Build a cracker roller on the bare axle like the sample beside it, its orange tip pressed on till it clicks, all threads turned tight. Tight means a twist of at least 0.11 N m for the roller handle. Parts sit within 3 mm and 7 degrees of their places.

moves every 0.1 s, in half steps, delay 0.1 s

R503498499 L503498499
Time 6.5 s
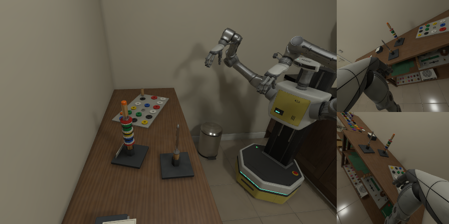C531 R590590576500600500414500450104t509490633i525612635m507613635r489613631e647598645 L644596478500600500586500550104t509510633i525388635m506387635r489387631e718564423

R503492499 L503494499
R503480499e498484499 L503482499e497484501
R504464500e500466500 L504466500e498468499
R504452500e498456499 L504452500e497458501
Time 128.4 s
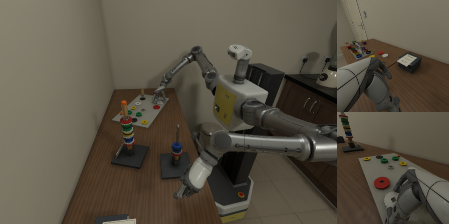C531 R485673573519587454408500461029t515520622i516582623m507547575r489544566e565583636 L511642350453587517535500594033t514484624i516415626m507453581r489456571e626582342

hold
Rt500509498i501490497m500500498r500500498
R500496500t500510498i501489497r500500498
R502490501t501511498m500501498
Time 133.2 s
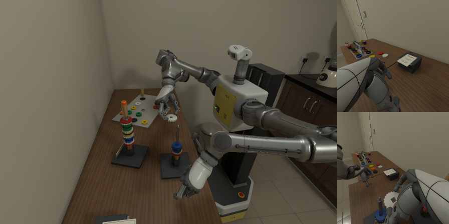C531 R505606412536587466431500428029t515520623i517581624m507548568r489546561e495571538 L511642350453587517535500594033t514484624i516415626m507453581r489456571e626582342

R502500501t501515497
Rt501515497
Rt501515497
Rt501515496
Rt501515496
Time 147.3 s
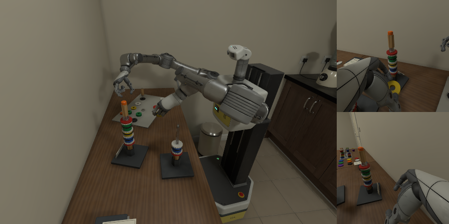C531 R438612483536587465430500428035t514516626i516586627m507547580r489544571e498586582 L492617441466586537574501568023t515476622i517423623m507451568r489453560e568563359

L548452412501522498500t500485496
L549454410501522498500t500485496
L550458408500522500500t500485496
L550464408500524500500t500485496
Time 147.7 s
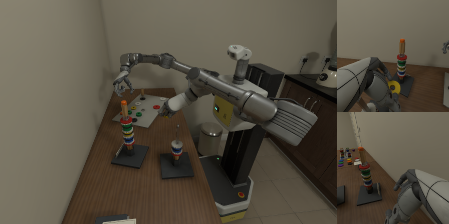C531 R438612483536587465430500428035t514516626i516586627m507547580r489544571e498586582 L502607422472586542584500555023t515476622i517423623m507451568r489453560e597570346

L550474408500522500500t500485496
L546488416500520500500t500485496
L540502428500518500500t500485497
L530512448t500485497
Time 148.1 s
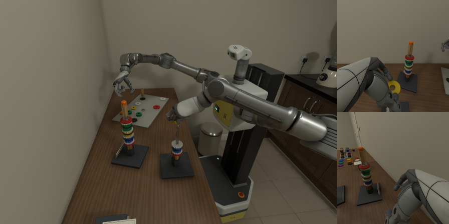C531 R438612483536587465430500428035t514516626i516586627m507547580r489544571e498586582 L512603403478586546591501542023t515476622i517423623m507451568r489453560e620577343

L519514469t500485496
L510508489t500485496
Lt500485496
L502500501t500485496
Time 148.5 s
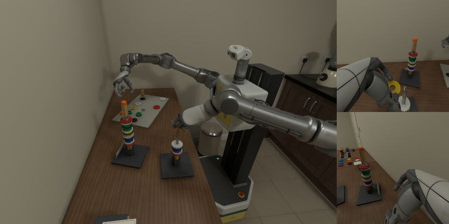C531 R438612483536587465430500428035t514516626i516586627m507547580r489544571e498586582 L516606397480586547592500539023t515476623i517423623m507451568r489453560e626579343

Lt500485496
R502500505t501501498i500498498 L500498504t500485496
R500512522t501504496i500495497 L496498518t500485496
R497528543500498500500e508512524 L489498530t500485496
R491544569500496500500t501503498 L485498539t500485496
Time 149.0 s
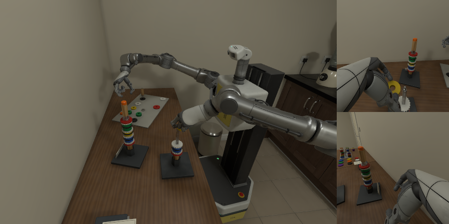C531 R438614486536587465430500428030t514519623i516583624m507547580r489544571e499587585 L515606399480586547592500539023t515476623i517423623m507451568r489453560e623578343

R490554584500496500500 L484498541t500485496
R489562590500496500500t500501502i501497499 L491500531t500485496
R489560590500496500500t500499500i500499500 L498502517t500485495
R490560589501494498500t499500500i500498500e514530531 L502504505t500485495
